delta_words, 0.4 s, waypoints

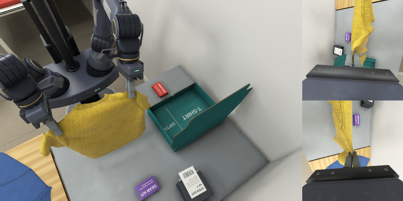R -289 564 224, 26 91 -33, 48 -42 -77, 3. L -69 563 361, 0 88 -48, -48 42 77, 4. Base. Camera 985, 0 86 51, 100 0 0

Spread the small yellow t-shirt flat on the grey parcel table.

R right 0 tipaway 0 close 2 L right 0 tipaway 0 close 2 B500500500
